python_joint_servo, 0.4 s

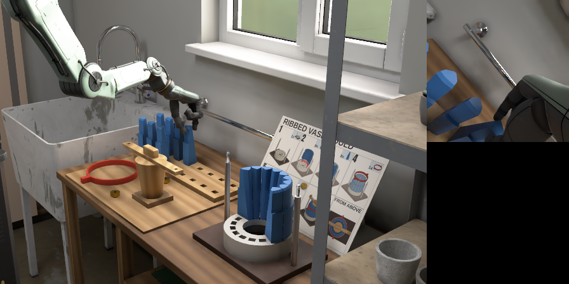R joints -10 27 62 -32 -59 28, 751 22 167, -1 -26 -96, 97 -24 6, 15, tips 20 32 149, 21 79 150, 8 53 89, -13 49 79. Torso joints 831. Camera -701 -1155 814, 75 56 -35, 59 -80 0
arm.servo_j([-0.169, 0.466, 1.088, -0.551, -1.026, 0.497])
arm.gripper.move(0.015)
arm.move_thumb(0.020, 0.032, 0.149)
arm.move_index(0.021, 0.079, 0.150)
arm.move_middle(0.008, 0.053, 0.089)
arm.move_ring(-0.013, 0.049, 0.079)
torso.move(0.831)

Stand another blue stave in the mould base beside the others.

arm.servo_j([-0.169, 0.470, 1.050, -0.563, -0.994, 0.520])
arm.gripper.move(0.000)
arm.move_thumb(0.020, 0.037, 0.147)
arm.move_index(0.021, 0.070, 0.149)
